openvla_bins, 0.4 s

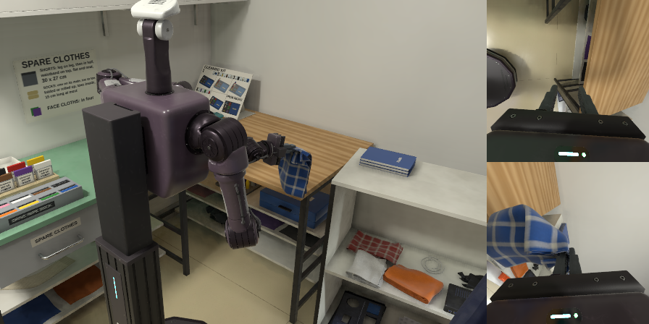R 184 -53 1546, 75 -7 66, 17 -94 -30, 5. L -169 -57 1709, 26 68 68, 59 -67 45, 41. Base. Camera 1661, 2 -90 -43

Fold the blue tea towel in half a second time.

130 129 125 129 128 128 10 130 128 125 129 128 128 94 126 68 130
